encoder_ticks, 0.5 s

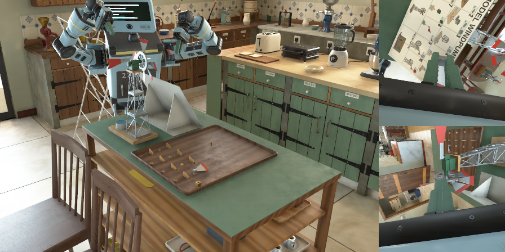R joints 139 36 -58 86 -104 90 -70, 585 -192 1403, 79 26 -56, -45 -36 -81, 0. L joints 129 46 -58 106 -79 98 108, 476 178 1259, 39 -36 -84, 56 -63 53, 12. Torso joints 427. Base. Camera 2459 -409 1692, -87 29 -40, 31 95 -1
3631,2455,1383,3026,864,3070,1252,0,3520,2567,1394,3252,1149,3158,3282,12,427,0,0,2048

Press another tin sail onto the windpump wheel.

3623,2411,1367,2962,862,3071,1260,0,3526,2536,1404,3202,1159,3145,3272,0,427,0,0,2048
